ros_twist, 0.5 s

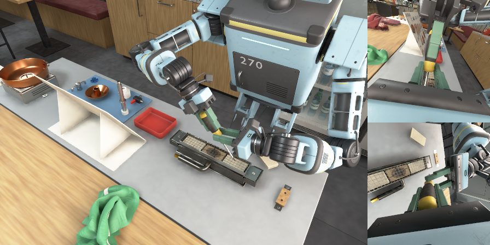R 454 -22 225, 0 65 -76, 1 76 65, 29. L 454 8 202, 0 -97 -26, -100 0 0, 27. Base. Camera 1013 268 802, -60 -44 -67, -58 82 -1

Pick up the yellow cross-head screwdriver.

right_twist: {linear: {x: 0.000, y: 0.000, z: 0.000}, angular: {x: 0.00, y: 0.00, z: 0.00}}
right_gripper: {position: 0.000}
left_twist: {linear: {x: -0.001, y: 0.000, z: 0.001}, angular: {x: 0.00, y: -0.01, z: 0.00}}
left_gripper: {position: 0.051}
cmd_vel: {linear: {x: 0.000, y: 0.000}, angular: {z: 0.000}}
